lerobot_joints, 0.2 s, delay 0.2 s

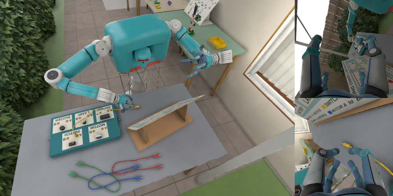R joints 28 79 -37 125 -75 52 -2, 358 -234 74, 6 67 -74, -75 -46 -48, 33, tips 0 -24 123, 23 0 123, 0 23 123, -23 0 123. L joints 56 32 -10 90 125 -81 19, 454 89 361, -28 -96 -7, -86 28 -42, 126, tips 0 73 123, 73 0 123, 0 -73 123, -73 0 123. Torso joints 369. Base. Camera 886 -419 880, -51 31 -80, 48 88 3
{"right_j1.pos": 28.4, "right_j2.pos": 79.0, "right_j3.pos": -36.7, "right_j4.pos": 125.4, "right_j5.pos": -75.2, "right_j6.pos": 52.2, "right_j7.pos": -1.7, "right_grip.pos": 27, "right_thumb_x.pos": 0.0, "right_thumb_y.pos": -23.5, "right_thumb_z.pos": 123.3, "right_index_x.pos": 23.2, "right_index_y.pos": 0.0, "right_index_z.pos": 122.9, "right_middle_x.pos": 0.0, "right_middle_y.pos": 23.3, "right_middle_z.pos": 123.0, "right_ring_x.pos": -23.4, "right_ring_y.pos": 0.0, "right_ring_z.pos": 123.0, "left_j1.pos": 56.5, "left_j2.pos": 32.1, "left_j3.pos": -9.7, "left_j4.pos": 89.7, "left_j5.pos": 125.2, "left_j6.pos": -81.1, "left_j7.pos": 19.4, "left_grip.pos": 100, "left_thumb_x.pos": 0.0, "left_thumb_y.pos": 72.7, "left_thumb_z.pos": 123.1, "left_index_x.pos": 72.8, "left_index_y.pos": 0.0, "left_index_z.pos": 123.1, "left_middle_x.pos": 0.0, "left_middle_y.pos": -72.8, "left_middle_z.pos": 123.1, "left_ring_x.pos": -72.8, "left_ring_y.pos": 0.0, "left_ring_z.pos": 123.1, "t1.pos": 369.3, "forward.pos": 0.0, "left.pos": 0.0, "turn_left.pos": 0.0}

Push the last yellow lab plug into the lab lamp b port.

{"right_j1.pos": 29.9, "right_j2.pos": 72.9, "right_j3.pos": -42.2, "right_j4.pos": 126.1, "right_j5.pos": -86.8, "right_j6.pos": 49.3, "right_j7.pos": 7.6, "right_grip.pos": 26, "right_thumb_x.pos": 0.0, "right_thumb_y.pos": -23.7, "right_thumb_z.pos": 123.7, "right_index_x.pos": 23.4, "right_index_y.pos": 0.0, "right_index_z.pos": 122.7, "right_middle_x.pos": 0.0, "right_middle_y.pos": 23.1, "right_middle_z.pos": 122.9, "right_ring_x.pos": -24.1, "right_ring_y.pos": 0.0, "right_ring_z.pos": 123.5, "left_j1.pos": 56.5, "left_j2.pos": 32.1, "left_j3.pos": -9.7, "left_j4.pos": 89.8, "left_j5.pos": 125.2, "left_j6.pos": -81.0, "left_j7.pos": 19.5, "left_grip.pos": 100, "left_thumb_x.pos": 0.0, "left_thumb_y.pos": 72.7, "left_thumb_z.pos": 123.1, "left_index_x.pos": 72.8, "left_index_y.pos": 0.0, "left_index_z.pos": 123.1, "left_middle_x.pos": 0.0, "left_middle_y.pos": -72.8, "left_middle_z.pos": 123.1, "left_ring_x.pos": -72.8, "left_ring_y.pos": 0.0, "left_ring_z.pos": 123.1, "t1.pos": 369.3, "forward.pos": 0.0, "left.pos": 0.0, "turn_left.pos": 0.0}
